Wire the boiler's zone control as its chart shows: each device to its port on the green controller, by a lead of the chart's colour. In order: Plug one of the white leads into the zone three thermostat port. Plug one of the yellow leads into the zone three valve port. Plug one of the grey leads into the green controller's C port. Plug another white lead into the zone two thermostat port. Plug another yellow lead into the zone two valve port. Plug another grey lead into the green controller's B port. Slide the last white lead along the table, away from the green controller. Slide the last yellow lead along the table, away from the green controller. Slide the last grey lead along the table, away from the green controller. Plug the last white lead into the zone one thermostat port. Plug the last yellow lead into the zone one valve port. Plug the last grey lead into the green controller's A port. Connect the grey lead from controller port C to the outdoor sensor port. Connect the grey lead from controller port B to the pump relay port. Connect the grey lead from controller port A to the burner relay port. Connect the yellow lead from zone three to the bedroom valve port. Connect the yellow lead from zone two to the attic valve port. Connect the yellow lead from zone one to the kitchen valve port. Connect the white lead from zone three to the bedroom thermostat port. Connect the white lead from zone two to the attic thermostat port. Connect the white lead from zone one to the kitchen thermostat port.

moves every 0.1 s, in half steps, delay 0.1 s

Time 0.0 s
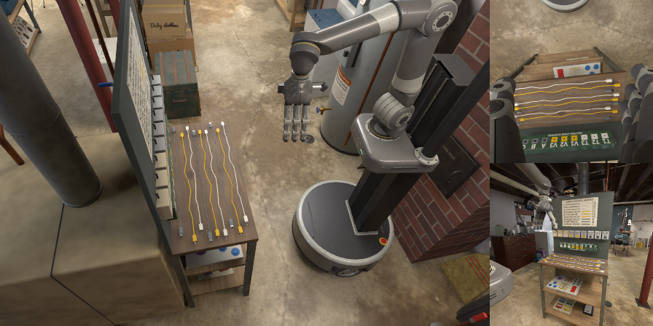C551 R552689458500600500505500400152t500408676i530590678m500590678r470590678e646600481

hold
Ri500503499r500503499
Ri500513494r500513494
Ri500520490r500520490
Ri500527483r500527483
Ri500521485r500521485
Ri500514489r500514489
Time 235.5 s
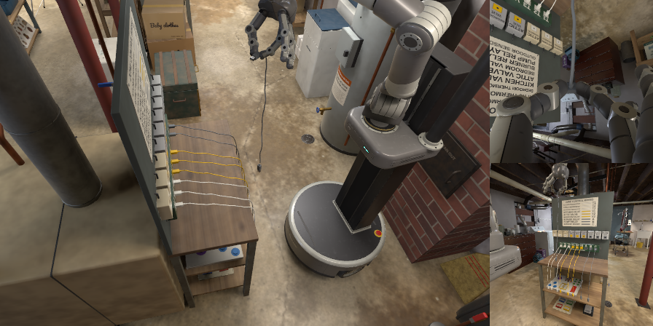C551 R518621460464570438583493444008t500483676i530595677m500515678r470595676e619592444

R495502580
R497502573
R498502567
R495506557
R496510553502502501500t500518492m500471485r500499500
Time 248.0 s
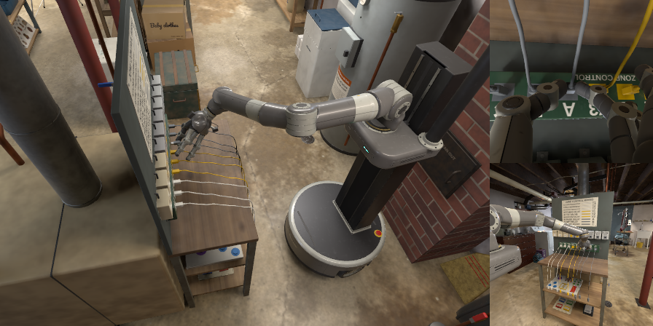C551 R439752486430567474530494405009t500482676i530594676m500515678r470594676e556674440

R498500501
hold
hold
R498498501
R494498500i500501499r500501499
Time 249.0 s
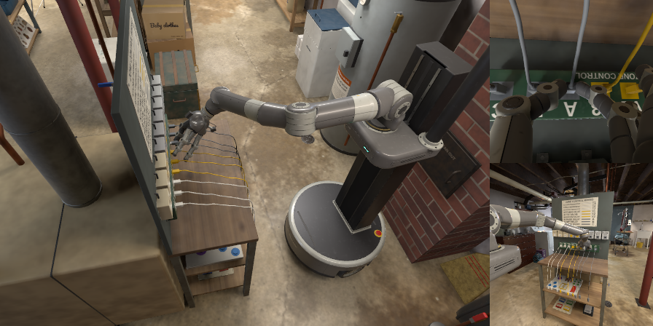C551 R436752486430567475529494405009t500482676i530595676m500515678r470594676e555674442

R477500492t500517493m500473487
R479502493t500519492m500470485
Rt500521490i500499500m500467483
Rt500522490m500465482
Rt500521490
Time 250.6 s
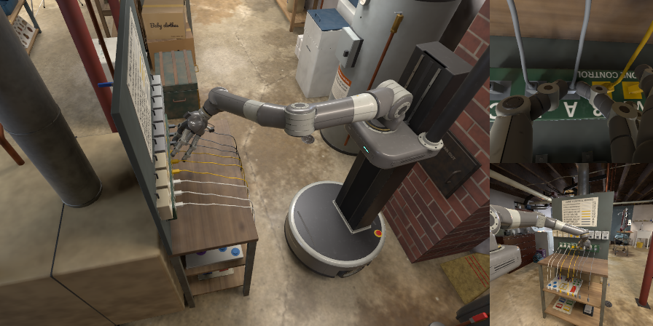C551 R435752485431567475529494405008t500484675i530594676m500515678r470594676e555675442

Rt500515494m500474488
R495500497t500505498m500490497
R502500499t500499500m500500501
R502500499t500498500m500501500
R502500499t500497500m500503500
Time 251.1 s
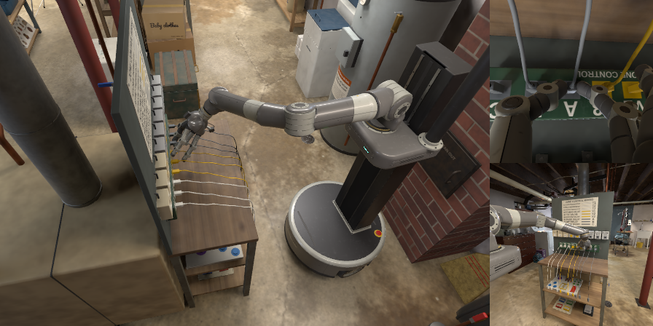C551 R435752485430567474529494405011t500482675i530594676m500517679r470594676e555675442

R504496501t500496500m500504499
R512488505t500492500i500514493m500508499r500514493
R524472518i500520489m500506499r500520489
R536458534t500496500m500503500
R539452545i500516489r500515489e503462503
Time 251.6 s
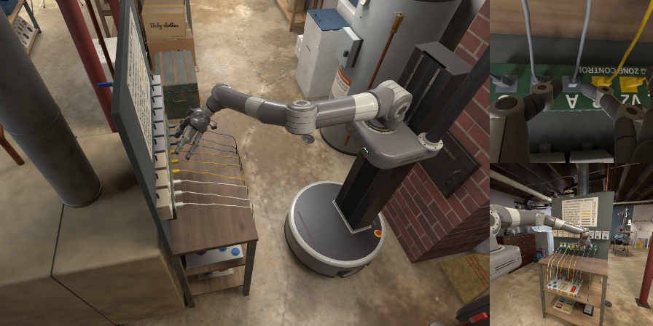C551 R439747488430567475529494405026t500475676i530609669m500524678r470609668e556672441

R538454548i500512491r500512491e502466508
R530472535497504497500i500509493r500509493
R527492524495506495500i500505496r500505496
R538506525491512490500
R555516535485520483500i500501499
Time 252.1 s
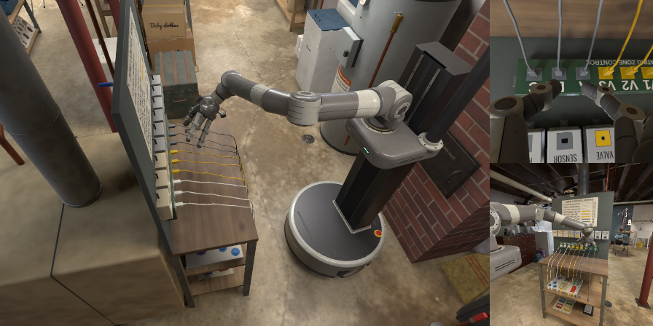C551 R448740498431568475525491404027t500474676i530624657m500524678r470624658e556663442

R572520542480526481500e502474508
R582524550477528477500e500474515
R587524551475530476500i500502498e498472523
R587526553475532476500i500503497e497474528
R587526553477530475500e497472534
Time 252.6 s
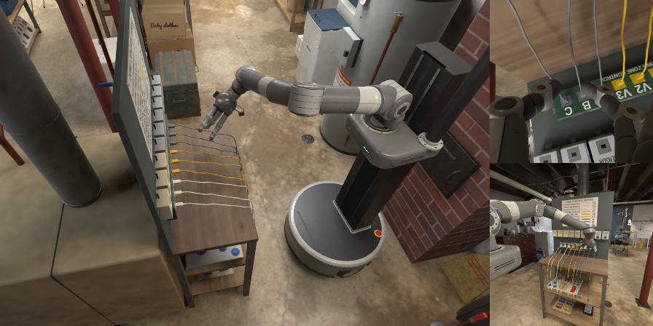C551 R470746510438576478495468405027t500474676i530622659m500524678r470624657e557656445

R588524555476530473500e495476541
R587524553476530473500e492480548
R588526555477530475500e491484550
R588524555477530475500e491488557
R587526553475530476500e492492560
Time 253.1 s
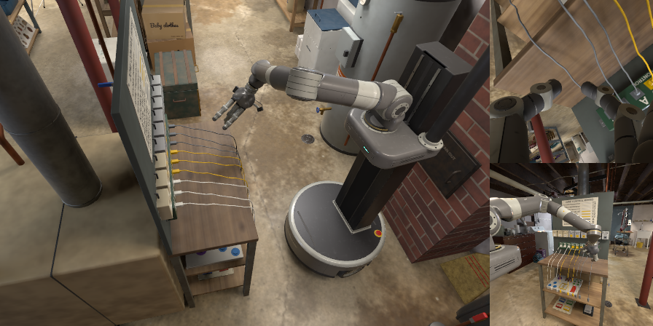C551 R495753525450583476460453422027t500474676i530622659m500524678r470624657e555649457

R583528552475532476500e491496567
R575532548475532478500e491502567
R560542537474534480500
R544552525475538484500
R526560511475540490500
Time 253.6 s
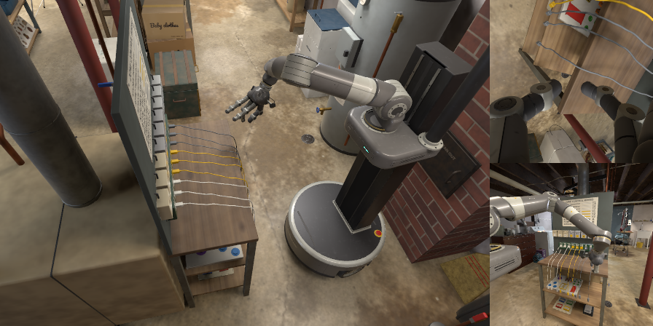C551 R516763537457585470429448453027t500474676i530622659m500524678r470624657e553649475

R513570503474542495500
R506574498474544495500e493534541
R503574497476544496500e494538537
R505574496476544496500e495540543
R505572496474544497500e498538544
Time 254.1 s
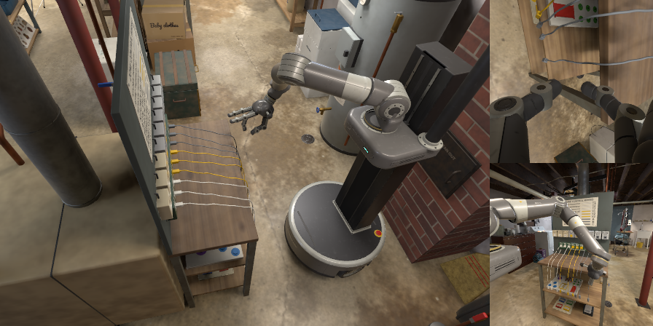C551 R518783537449580468416446500027t500474676i530622659m500524678r470624657e552657488

R505574496474544497500e500540544
R505574495474544497500e501542541
R505574495476546496500
R505574495476546496500
R505574495474544497500
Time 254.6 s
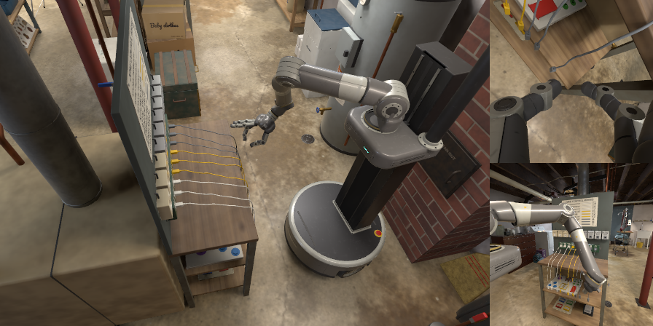C551 R519804536439574473425456549027t500474676i530622659m500524678r470624657e552668501

R505574495474544497500e508548537
R505574495474544497500e507552531
R505572495476544496500
R505572495476544496500
R505574495474544497500e513552523
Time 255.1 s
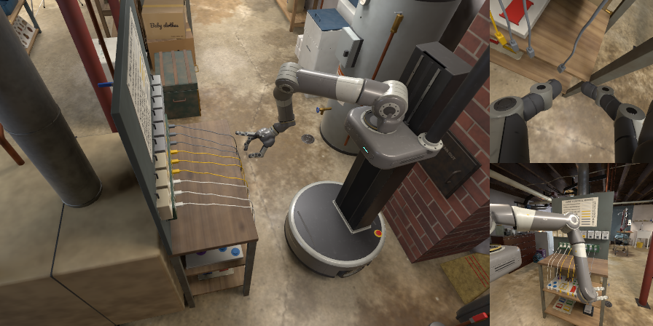C551 R520825535431571483454475585027t500474676i530622659m500524678r470624657e554682511

R503566495478540496500
R503556495482534497500
R503538495487524497500
R503522497491514498500
R501510498498506499500
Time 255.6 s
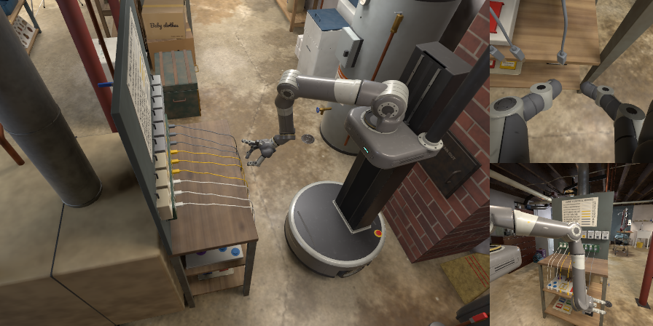C551 R520840534430571492482494598027t500474676i530622659m500524678r470624657e558695517

R500502500500502500500
hold
hold
R495502497500508500500
R489504491500518500500
R481506484500528500500
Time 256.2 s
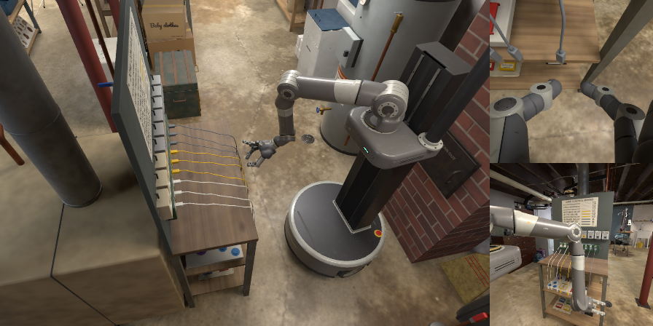C551 R520841534429571494487495599027t500474676i530622659m500524678r470624657e558696518

R476508482499536502500e487500468
R474510480499540502500
R474510480500540500500
R473510478500540500500
R472510481501536502500
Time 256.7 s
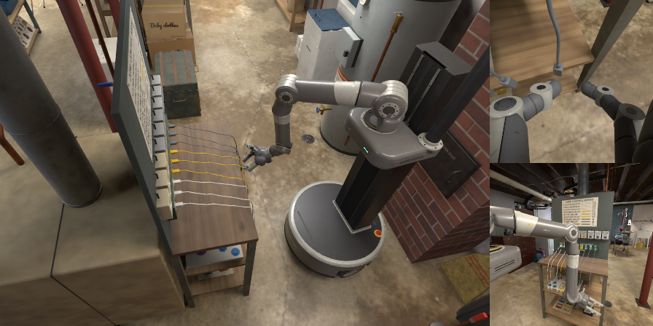C551 R514843529431570517520496598027t500474676i530622659m500524678r470624657e555696510

R471508485501524502500
R472506489500514500500
R476504494
R482502495
hold
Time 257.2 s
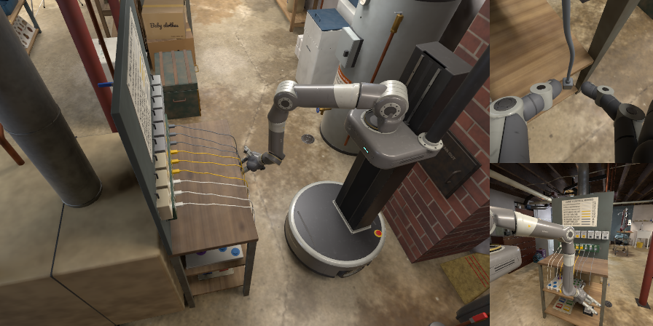C551 R506845526435570531539496592027t500474676i530622659m500524678r470624657e553698503

hold
hold
R498500501
hold
R498500501502500499500
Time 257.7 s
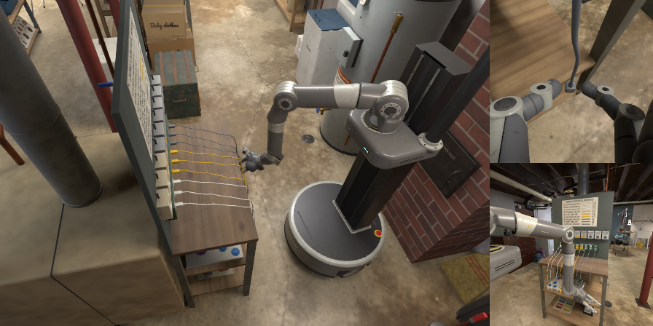C551 R505845526435570531539496592027t500474676i530622659m500524678r470624657e553698502

R496500501503500497500t500502500i500503497m500497499
Rt500504500m500494499
R498498501502500499500t500504500m500495500
Rt500504500i500503497m500496500
Rt500504500m500496500
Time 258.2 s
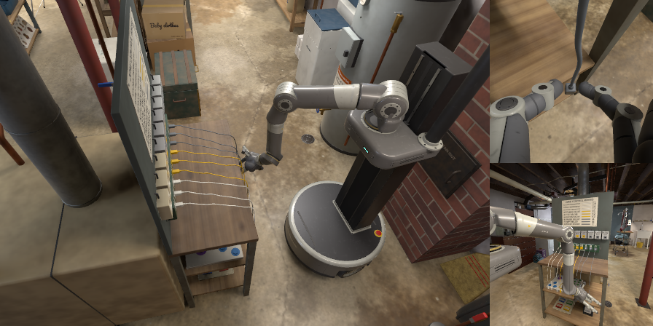C551 R504845526436570532539494592019t500477676i530622660m500520678r470624657e553698501

Rt500504500m500495500
Rt500504500
Rt500501500m500498499
Rt500509497i500501499m500486494r500496503
Rt500516493i500498502m500474487r500493506
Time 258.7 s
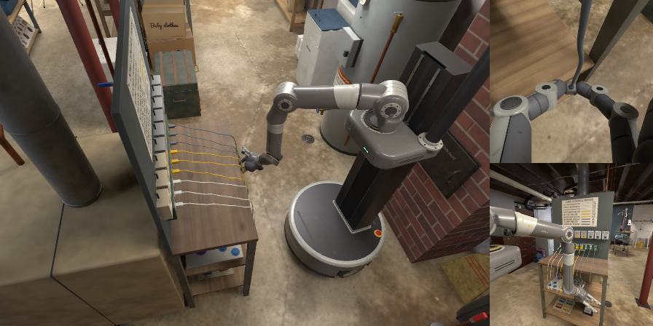C551 R504845526436570532539494592012t500481676i530621660m500516678r470624657e553698501

Rt500522490i500494505m500468483r500492506
R502496501502496499500i500493506m500469484r500492506
R507490504504490499500i500492506r500492506
R516482512510482499500t500520491i500494504r500492505
R524474520514472498500i500495503r500492505
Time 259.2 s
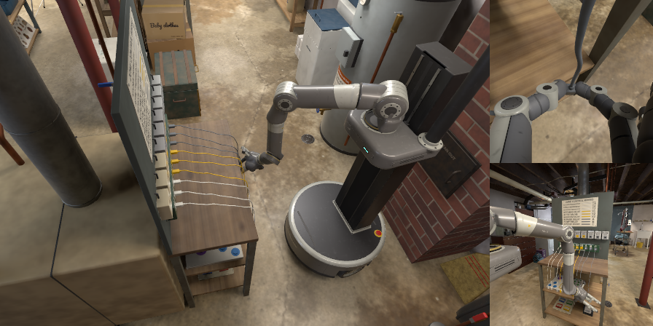C551 R505844527435570531536492593008t500482675i530613667m500514677r470613666e553697501

R531464523518464497500i500495503r500492505e499474511
R535456528520458499500i500494503r500492505e498472509
R537456527522454498500i500494503r500492505
R535454528522454498500i500494503r500493504
R528452526522454496500i500494503
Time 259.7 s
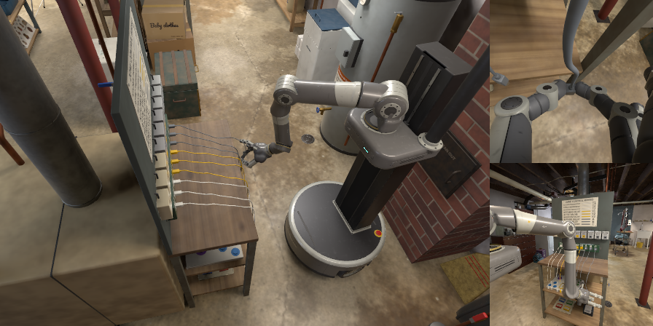C551 R514834533428567518501474597008t500482675i530603672m500514677r470601674e552691504

R518448522522454496500i500494503r500498501
R511444518522454498500e494466487
R502440514522456498500i500496501r500499500
R497440511522456498500
R495438512522454498500
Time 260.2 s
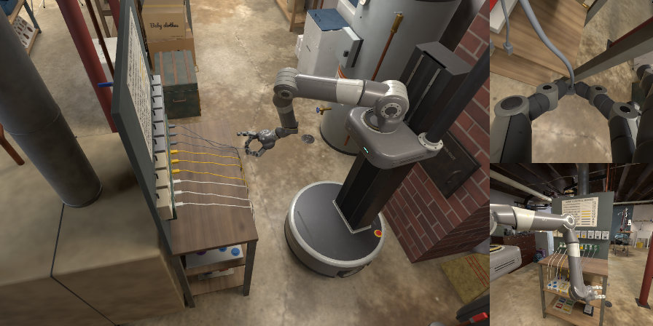C551 R518819538426567500459455580008t500482675i530596676m500514677r470597676e551682502

R495436512522454496500r500498500e495462474
R495436512522456496500e495466468
R494436510522456498500e496468472
R494438510522454498500
R492438510522454496500
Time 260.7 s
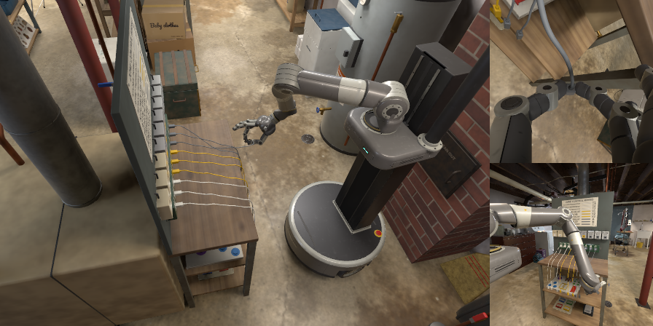C551 R517801540432571484430443543008t500482675i530594676m500514677r470594676e550672495

R494438510522456496500
R492436510522456498500e499474467
R494436508522454496500e499482467
R492436508522454496500e500480471
R492436510522456498500e501480473
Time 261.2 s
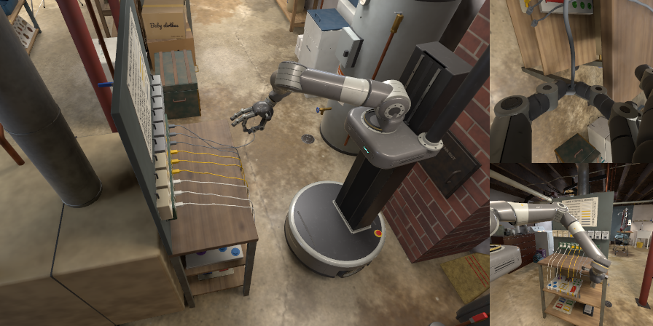C551 R516784543444578473419441496008t500482675i530594676m500514677r470594676e550664487

R491438507522456498500e502480468
R488438501522456498500e502482470
R477438492521460502500e503482460
R463438479521464507500
R451440466522468511500
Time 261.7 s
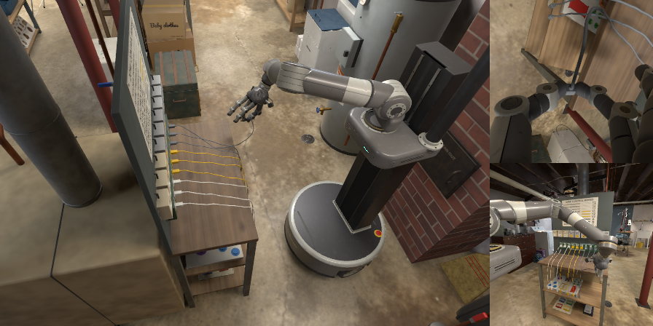C551 R513766544457585470430448451008t500482675i530594676m500514677r470594676e550659478

R440442456521472515500
R434442450519474517500e511484435
R432442448519474517500e513488434
R429442447520474519500e515488440
R430442449520474519500e516490444
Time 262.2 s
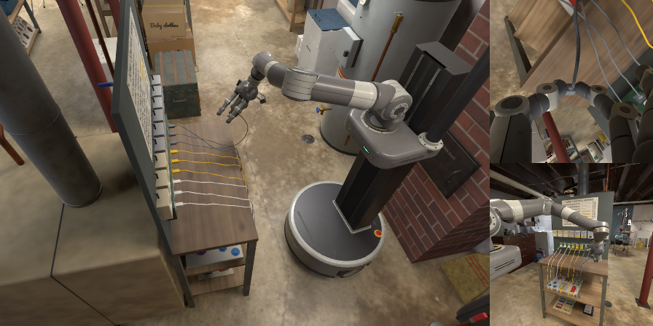C551 R496749532454585475455453424008t500482675i530594676m500514677r470594676e553653461

R432442448520474519500e515492450
R432444448520474519500e515494456
R432446450520474519500e514500459
R430452451520474519500e511506464
R428464451518474520500e507510473
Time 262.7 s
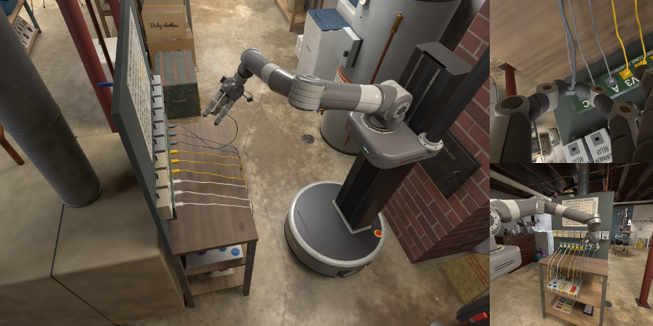C551 R477733517445581478485465408008t500482675i530594676m500514677r470594676e557652447

R429474453517474518500e502520479
R428484458520474519500
R426490458520474519500
R434494462517478518500
R443496468515480517500e496528495
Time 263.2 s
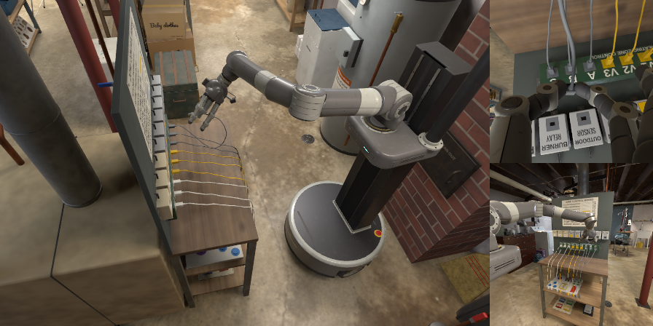C551 R456726505437575477514483403008t500482675i530594676m500514677r470594676e558658442

R460498476511486511500e495526497
R475498486507492509500e498514499
R488498493504496505500e499508498
hold
hold
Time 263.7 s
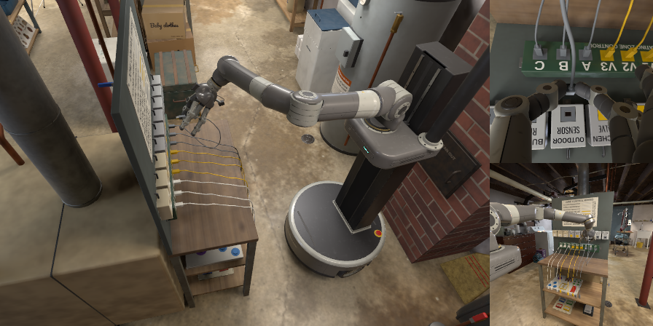C551 R446726499433571477527494404008t500482675i530594676m500514677r470594676e557663442

hold
R494490500499500502500
R482478497499498504500
R469468494502498506500
R463464494502498506500
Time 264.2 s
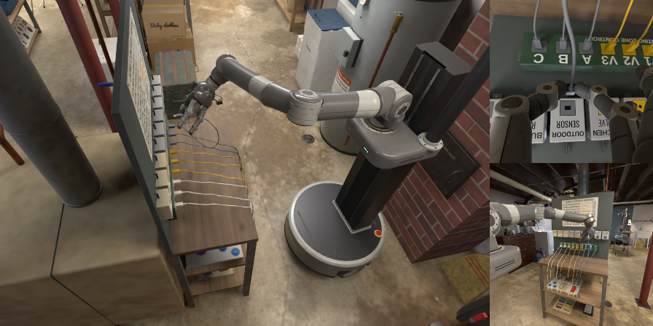C551 R443722498432569476528494404008t500482675i530594676m500514677r470594676e556662443

R467472493499498504500
R478486494
R489496497501500502500
hold
hold
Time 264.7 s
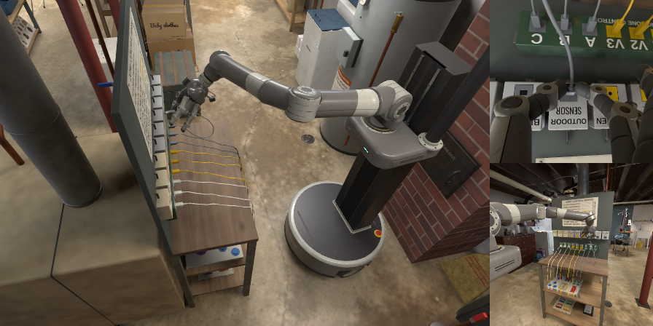C551 R436717497430567476529496404008t500482675i530594676m500514677r470594676e555661446

R500500500
hold
R499500498
R498500499
R493500498
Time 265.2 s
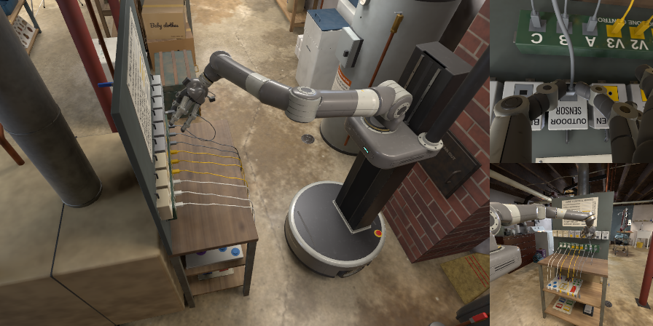C551 R436717497430567476529496404008t500482675i530594676m500514677r470594676e555661445

R491500498
R489500499
R487500497
R484500494
R481500493e495514505
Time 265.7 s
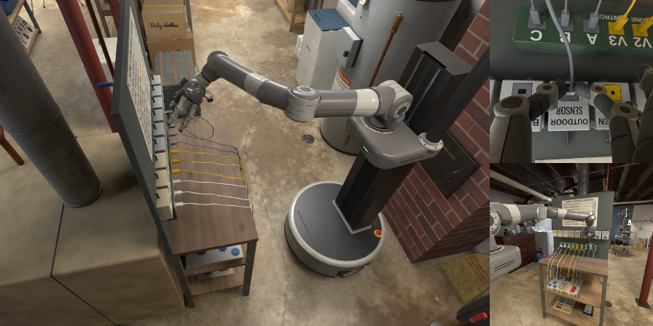C551 R434717496430567476529496404008t500482675i530594676m500514677r470594676e555662447

R479498493
R475500492
R478502494
hold
hold
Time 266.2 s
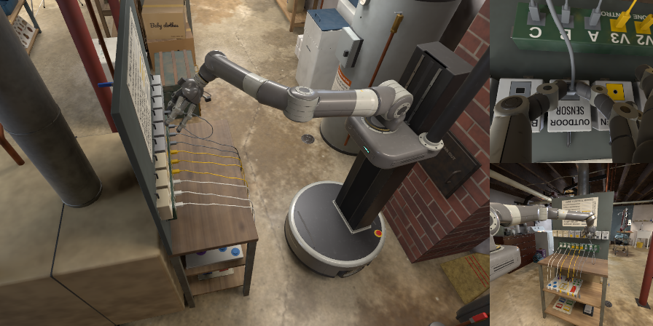C551 R432717496431568476529496404008t500483675i530594676m500515677r470594676e554664449

R495500497
R506500498
R506502500
hold
hold
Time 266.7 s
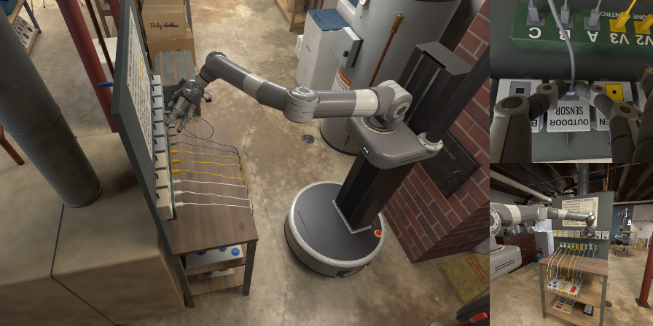C551 R432717496430567476529496404008t500482675i530594676m500514677r470594676e554663447

R491500496
R482500495
R481500493
Rt500515494m500476489
R488500495t500505498m500491497
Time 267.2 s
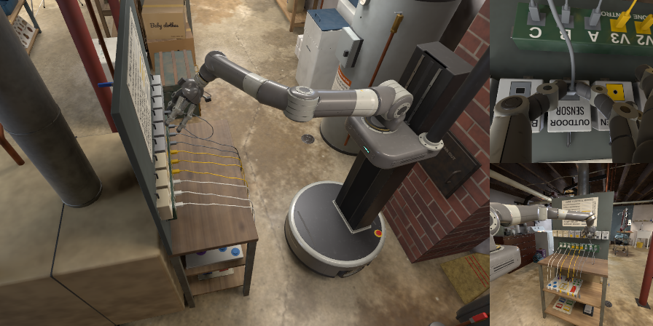C551 R432717496431568476529496404008t500483675i530594676m500515677r470594676e554664449

R495500497t500499500m500501500
R499500498t500497500m500501500
R501500498t500496500m500502500
R502500499t500496500m500503500
R504496501t500493500i500514493m500506500r500514493
